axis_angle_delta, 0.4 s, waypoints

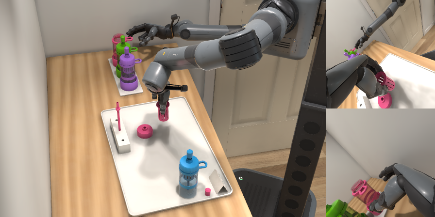R 676 -99 100, 51 82 -25, 85 -52 0, 76, tips 17 1 124, 28 93 125, 6 93 125, -13 40 67. L 388 314 128, 0 1 -100, -32 95 1, 32, tips 17 -21 124, 26 -70 124, 6 -69 124, -13 -41 61. Camera -85 1511 1183, 28 -72 -64, -93 -37 0

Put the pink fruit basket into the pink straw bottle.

right position: 0.1 0.0 0.0; gripper: 7.6; thumb: 0.0 0.0 0.0; index: 0.0 0.0 0.0; middle: 0.0 0.0 0.0; ring: 0.0 0.0 0.0
left position: 9.9 -9.9 8.1; rotation: -0.01 -0.01 1.00 9.2; gripper: 1.7; thumb: 0.0 -0.5 -0.1; index: 0.0 0.3 -0.1; middle: 0.0 0.2 -0.1; ring: 0.0 0.0 0.1
